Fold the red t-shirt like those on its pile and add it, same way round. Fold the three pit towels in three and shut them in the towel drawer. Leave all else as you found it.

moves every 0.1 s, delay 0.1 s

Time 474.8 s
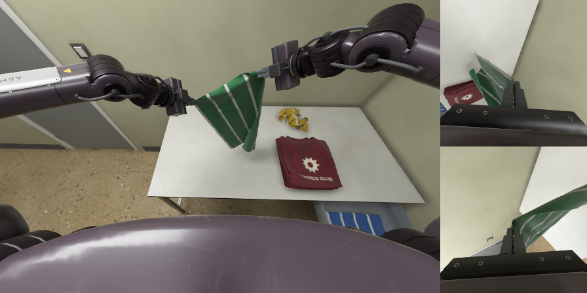C558 R533574366458559569525580446002e620531270 L472599362537569562485438577002e385535277 E500557

R500510499499514498500 L491488502505495511500
R500510499499514498500 L491487502505495511500
R499510499498513498500 L492487502505495511500
R497511499498513498500 L493487502504495511500
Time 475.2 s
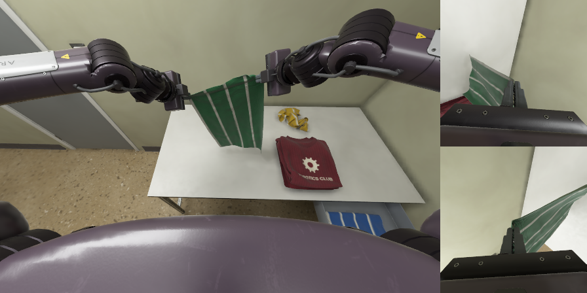C558 R533579366475562575516579440002e615528277 L469593364521569569490431572002e389529280 E500557

R497511499499514498500 L494487503505495510500
R497511499499514498500e474488523 L494486503505495510500
R497510499499514498500e471488523 L494486502505495511500
R497509499499513498500e471491522 L494487502504496510500
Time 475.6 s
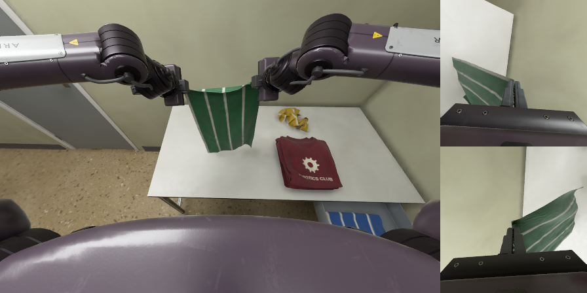C558 R531584367493563577505577437002e604523286 L466588365505566575496425566002e396523284 E500557

R498506498499508499500 L497492501503497506500
L499497499
hold
hold
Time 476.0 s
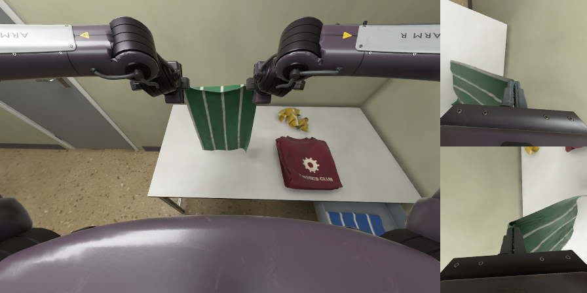C558 R531586367499564577501577436002e600522289 L465586366499564577499423564002e399521285 E500557

hold
hold
hold
hold
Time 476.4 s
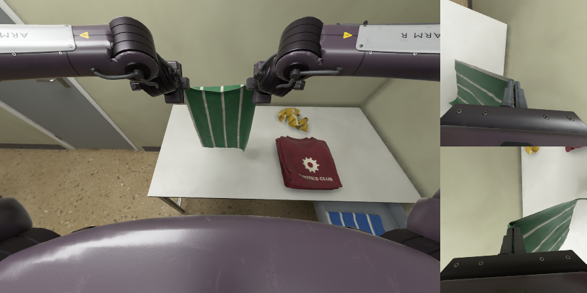C558 R531586367498564577501577436002e600522289 L465586366499564577499423564002e399521285 E500557

R500499498
hold
hold
hold
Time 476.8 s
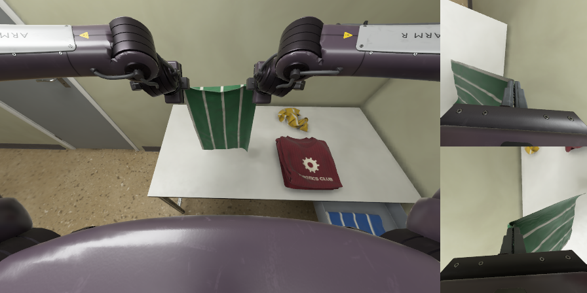C558 R531586366498564577501577436002e600522289 L465586366499564577499423564002e399521285 E500557

hold
hold
hold
hold
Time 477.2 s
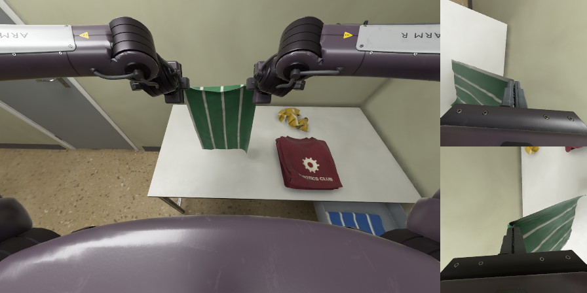C558 R531586366498564577501577436002e600522289 L465586366499564577499423564002e399521285 E500557

hold
hold
hold
hold
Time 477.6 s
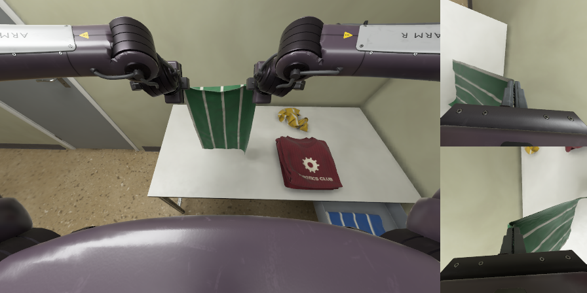C558 R531586366498564577501577436002e600522289 L465586366499564577499423564002e399521285 E500557

hold
hold
hold
hold
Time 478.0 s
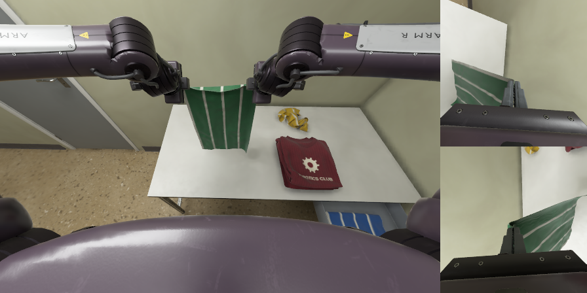C558 R531586366498564577501577436002e600522289 L465586366499564577499423564002e399521285 E500557

hold
hold
hold
R501500509501501500500 L500498509501500501500
R501500520503501500500 L500498520502500501500e507500506
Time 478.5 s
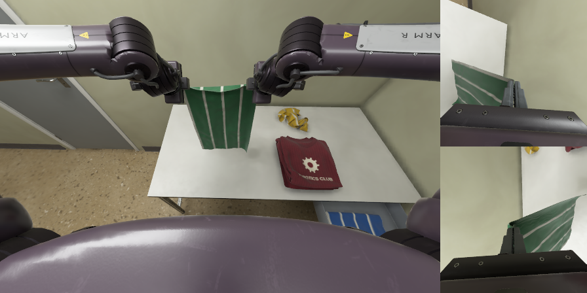C558 R531586367498564577501577436002e599523290 L465586366499564577499423564002e400521286 E500557

R501502525503500500500 L501499524502501500500e508501507
R501502524503500500500 L501498524503501500500
R501501523503500500500 L500497523503500500500
R501501522503500500500 L500497522503500500500
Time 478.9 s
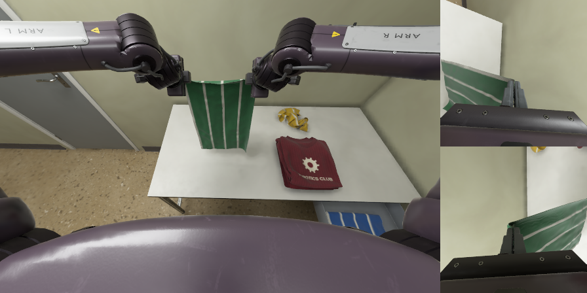C558 R531587378499561579501579439002e597525292 L465586377499562579500421562002e402522288 E500557

R501500521503500500500 L500498521503500500500
R500501521503500500500e490503508 L500500522504500500500
R500502523503500500500 L500501523504500500500
R500502523504500500500 L500501523503500500500
